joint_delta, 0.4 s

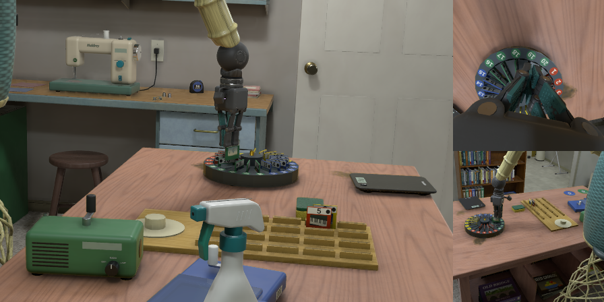R joints 120 -20 4 91 14 -28 165, 766 1 880, 0 0 -100, -38 92 0, 2. Torso joints 761. Base. Camera -16 -1784 1271, 39 90 -21, 92 -39 4

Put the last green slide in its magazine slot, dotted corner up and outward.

R490499498497501506498498 B500500500
